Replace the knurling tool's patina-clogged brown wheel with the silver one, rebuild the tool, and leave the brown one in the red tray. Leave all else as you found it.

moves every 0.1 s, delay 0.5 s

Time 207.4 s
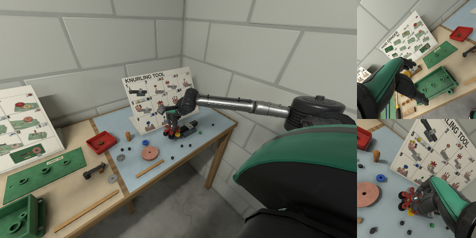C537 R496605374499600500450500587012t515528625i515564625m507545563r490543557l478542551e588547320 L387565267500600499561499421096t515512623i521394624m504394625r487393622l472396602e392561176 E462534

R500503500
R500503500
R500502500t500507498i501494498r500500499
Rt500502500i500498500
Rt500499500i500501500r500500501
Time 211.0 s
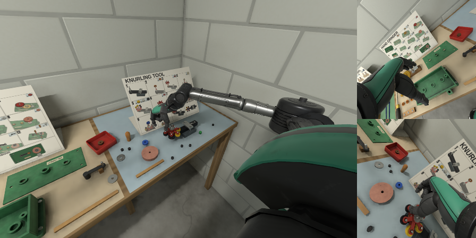C537 R482602370500600500411500546028t514517625i515576626m506544574r490540566l479539559e581550324 L387565267500600499561499421096t515512623i521394624m504394625r487393622l472396602e392561176 E462534

R486501496500481500500
R487503497500481500500
R488505497500481500500
R488507497500482501500
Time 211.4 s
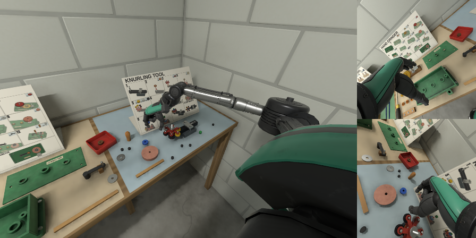C537 R474602369500600500401500517028t514517625i515576626m506544574r490540566l479539559e573552328 L387565267500600499561500421096t515512623i521394624m504394625r487393622l472396602e392561176 E462534

R487516497500485500500
R486525496500490500500
R491531497500495500500
R496529499
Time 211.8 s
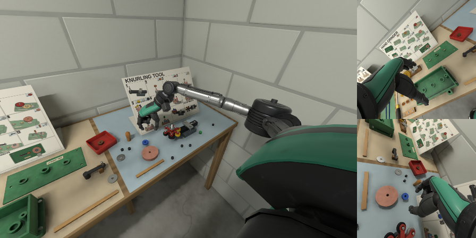C537 R469603367500600500401500490028t514517625i515576626m506544574r490540566l479539559e564555330 L387565267500600499561499421096t515512623i521394624m504394625r487393622l472396602e392561176 E462534

R500518500
hold
hold
hold
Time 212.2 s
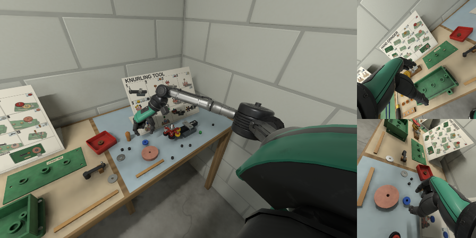C537 R464610366500600500403500475028t514517625i515576626m506544574r490540566l479539559e558558330 L387565267500600499561499421096t515512623i521394624m504394625r487393622l472396602e392561176 E462534

R500500500
hold
hold
hold
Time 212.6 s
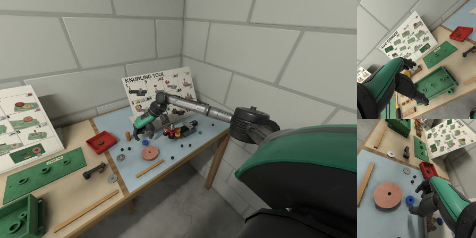C537 R464617366500600500403500474028t514517625i515576626m506544574r490540566l479539559e556562329 L387565267500600499561499421096t515512623i521394624m504394625r487393622l472396602e392561176 E462534

R501507500
R501514500t501505500i500496500
R501517500t501510500i500491500
R500514500t500514500i500487500
R500508500t500507500i500492500
Rt500506498i501494498m500500499r500500499
Rt501511496i502489496m500500497r500500497l500501498
